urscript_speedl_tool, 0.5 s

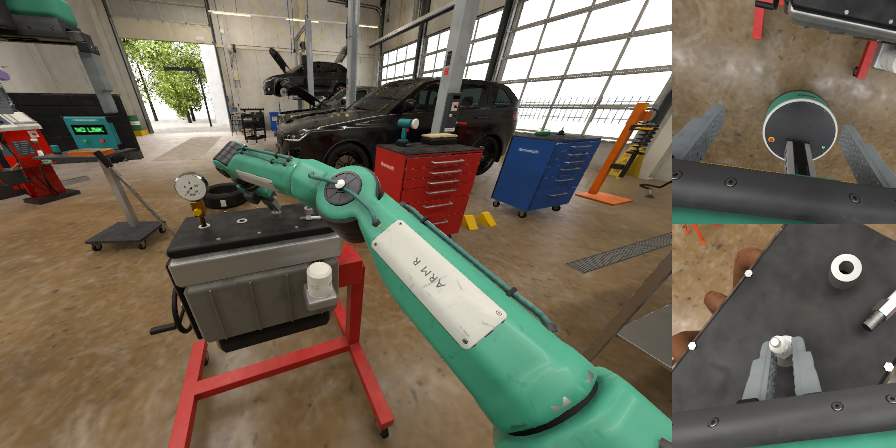R -201 294 675, 26 82 51, 89 0 -45, 16. L -401 1 364, 0 100 0, 95 0 32, 110. Camera 336, 0 47 88, 100 0 0

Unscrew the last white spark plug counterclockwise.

speedl(in_tool([0.000, 0.006, -0.006, 0.36, -0.01, -0.51]), a=5) # right
rq_move(255) # right
speedl(in_tool([0.000, 0.000, 0.000, 0.00, 0.00, 0.00]), a=5) # left
rq_move(0) # left
